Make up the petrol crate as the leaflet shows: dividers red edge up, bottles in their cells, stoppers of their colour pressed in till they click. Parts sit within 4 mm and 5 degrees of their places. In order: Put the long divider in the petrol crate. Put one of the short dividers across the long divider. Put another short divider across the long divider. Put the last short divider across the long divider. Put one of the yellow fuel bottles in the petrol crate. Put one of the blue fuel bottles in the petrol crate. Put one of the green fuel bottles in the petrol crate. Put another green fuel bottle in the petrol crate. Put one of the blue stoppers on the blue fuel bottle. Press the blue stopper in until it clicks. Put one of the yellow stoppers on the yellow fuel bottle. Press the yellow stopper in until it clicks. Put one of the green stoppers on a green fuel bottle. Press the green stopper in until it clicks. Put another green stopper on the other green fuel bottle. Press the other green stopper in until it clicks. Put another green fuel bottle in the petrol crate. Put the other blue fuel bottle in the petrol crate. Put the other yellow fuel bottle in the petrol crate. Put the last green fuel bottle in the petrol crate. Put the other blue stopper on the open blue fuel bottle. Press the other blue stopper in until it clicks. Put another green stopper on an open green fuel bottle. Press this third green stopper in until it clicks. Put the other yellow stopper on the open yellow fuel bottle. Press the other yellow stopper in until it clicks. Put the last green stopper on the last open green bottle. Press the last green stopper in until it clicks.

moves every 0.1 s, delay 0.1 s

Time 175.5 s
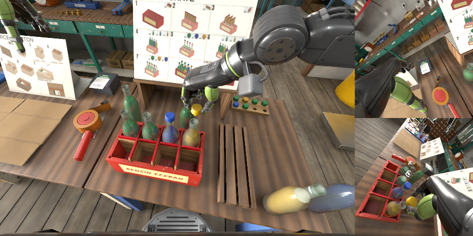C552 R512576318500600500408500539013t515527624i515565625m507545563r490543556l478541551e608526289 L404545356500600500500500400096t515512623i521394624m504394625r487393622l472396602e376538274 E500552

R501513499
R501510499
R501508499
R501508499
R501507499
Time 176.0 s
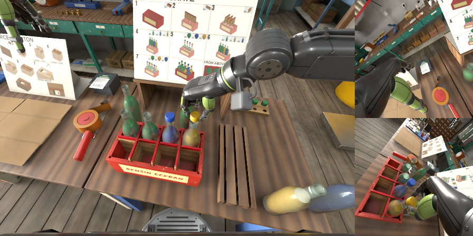C552 R511583318500600500408500539013t515527624i515565625m507545563r490543556l478541551e608529290 L404545356500600500500500400096t515512623i521394624m504394625r487393622l472396602e376538274 E500552

R501504499
Re499497500
hold
hold
R501501498t501510497i501490497
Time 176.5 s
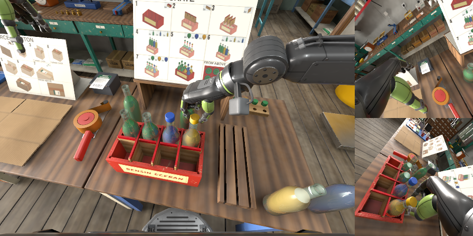C552 R511585318500600500408500539013t515527624i515565625m507545563r490543556l478541551e608528290 L404545356500600500500500400096t515512623i521394624m504394625r487393622l472396602e376538274 E500552

R501502499t500503499i500496499
Rt500499500i500501500
R501499499t500497500i500503500
R501495498t500495500i500505500
R502491498t500502500i500497500m500498511r500497510l501498508
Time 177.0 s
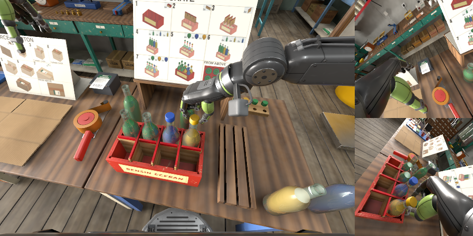C552 R511586318500600500408500539017t515525624i515568626m507545563r490543556l478541551e608528290 L404545356500600500500500400096t515512623i521394624m504394625r487393622l472396602e376538274 E500552

R502489499t501509499i501491499m500498510r500497509l501498507
R502489500t501515498i502486497m500499505r500499504l500499503
R501492500t500504500i500495500m499501503r500500503l500500502
R501496500t499501501i499499501l500500502
Rt499499501i499500501m500500503
